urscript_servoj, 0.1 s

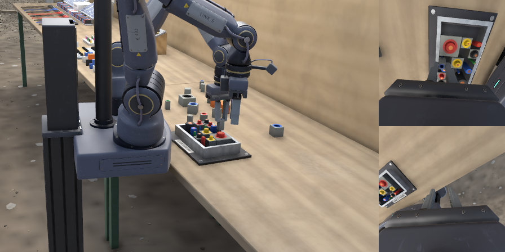R joints 18 -9 4 122 -21 63 13, 290 -323 1082, 0 0 -100, -30 -95 0, 33. L joints -24 40 7 111 -32 44 -25, 382 26 952, 0 0 -100, -99 -17 0, 18. Torso joints 575. Base. Camera -195 -1515 1534, 27 90 -35, 96 -27 5
servoj([0.3055, -0.1570, 0.0730, 2.1344, -0.3675, 1.1056, 0.2269]) # right
rq_move(178) # right
servoj([-0.4222, 0.6986, 0.1147, 1.9416, -0.5596, 0.7638, -0.4277]) # left
rq_move(213) # left
set_torso([0.575])
set_base([0.000, 0.000, 0.0000])

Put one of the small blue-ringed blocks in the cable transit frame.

servoj([-0.4229, 0.7105, 0.1074, 1.9456, -0.5679, 0.7473, -0.4218]) # left
rq_move(234) # left
